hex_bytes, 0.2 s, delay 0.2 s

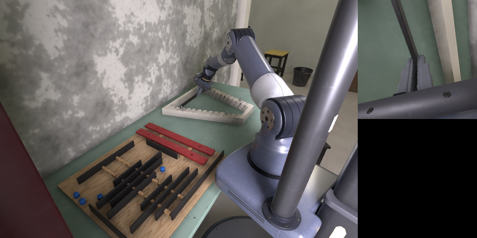R 101 548 1178, -34 90 26, -74 -43 52, 5. Base. Camera 615, -1 53 85, 100 3 0

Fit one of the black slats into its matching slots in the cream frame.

8027FB84A800800800FFF800800800
